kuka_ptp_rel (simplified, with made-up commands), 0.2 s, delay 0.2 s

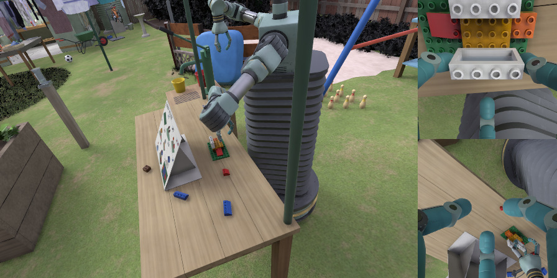R joints 101 44 -71 126 -117 135 82, 365 -190 420, 0 0 -100, -69 72 0, 39, tips 0 -28 146, 24 14 146, -24 14 146. L joints 54 56 -90 135 -157 101 17, 299 238 89, 1 1 -100, 84 -54 0, 65, tips 0 43 146, 37 -23 147, -30 -18 145. Torso joints 421. Base. Camera -15 1163 802, 32 -73 -60, -95 -28 -16

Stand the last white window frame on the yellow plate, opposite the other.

L: PTP_REL {A1 -0.06, A2 0.15, A3 0.04, A4 -0.10, A5 0.08, A6 -0.18, A7 -0.13}
L: GRIP(49.9)
